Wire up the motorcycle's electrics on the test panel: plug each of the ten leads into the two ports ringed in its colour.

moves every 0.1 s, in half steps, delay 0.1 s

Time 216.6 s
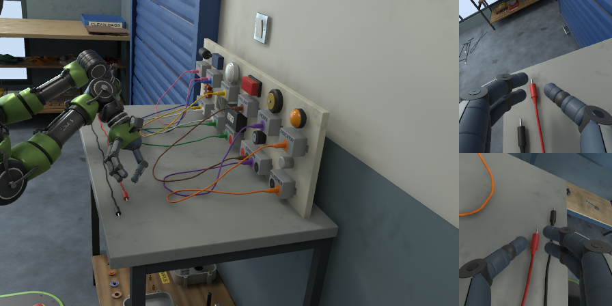C524 R450634508523557421424460449019t500482645i512518646m488518647e386623470 L397632651465557574591540513020t500519645i512483647m488482647e335623560

hold
L496502499
hold
hold
R499506487 L493504508
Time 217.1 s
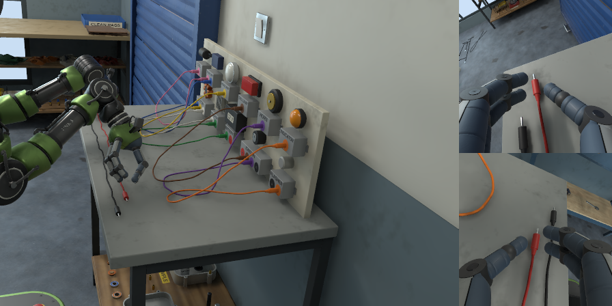C524 R450635508523557421424460449019t500482645i512518646m488518647e386623470 L396635650465557574591540513020t500519645i512483647m488482647e333623558

R498516478 L488514514500498500500
R499528476500502500500 L484526517
R499536480 L487536512
R499534487 L491534507
R499528493 L497528503
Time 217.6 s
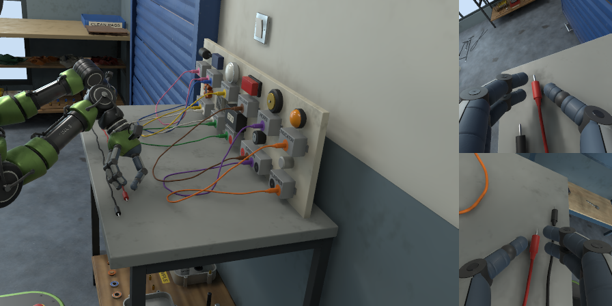C524 R450639504522557421423460450019t500482645i512518646m488518647e384623467 L394639653464557574591540513020t500519645i512483647m488482647e333623558

R499516497
R498508499
hold
Rt500499501
Rt500498501 L496502499
Lt500502501
R496504499499500502500t500504501i500495500m500495500 L496504499t500496501i500505500m500505500
R496508499498500506500 L494510498499500504500
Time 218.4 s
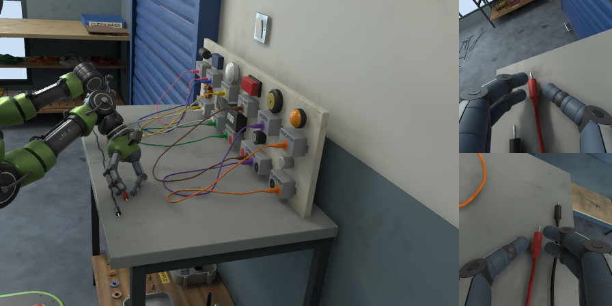C524 R450642504522557421423460450018t500483645i512517646m488518647e383623466 L394642654464557574591540513018t500518645i512483647m488482647e332623557

R494512498497500507500t500504500i500495500m500495500 L493512497497500507500t500495500i500506500m500505500
R494514498498500510500t500505500i500495500m500495500 L493514497496500511500t500495500i500506500m500505500
R494514498497500512500t500504501i500495500m500495500 L493516495493500512500t500496501i500506500m500505500
R495514496496500516500t500497501i500495500m500499499 L495516496492498514500t500502501i500506500m500501500
R495514496494500515500i500495500m500499499 L494516498492498514500t500502501i500501500m500503499
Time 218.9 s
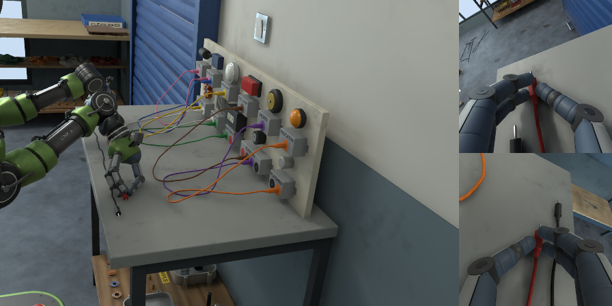C524 R449643504520556420425456450002t500493644i512511647m488514648e384623467 L393643653462556574589544513002t500508644i512490647m488487647e333623557

R495514496494500515500i500495500 L494516498492498514500t500490495i500510495m500514494
R495514496495500513500t500509497i500491496m500486495 L494514498493500512500t500478486i500520488m500526487
Rt500521488i500482489m500475488 Lt500471479i500526484m500534481
R495510496t500529479i500475483m500466482 Lt500473481i500522486m500535480
Rt500527480i500478485 L494510498t500474481m500533482
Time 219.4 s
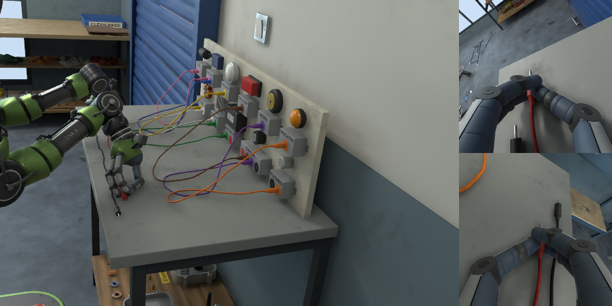C524 R449644504516555418429449452000t500497642i512503645m488516647e385623469 L393643653457555572585551511000t500502641i512500643m488485647e336623560

Rt500525482i500480487
Ri500482488 Li500518488
R495504496 L494506498
R496492499 L498492495
R501470503503498499500 L503470493
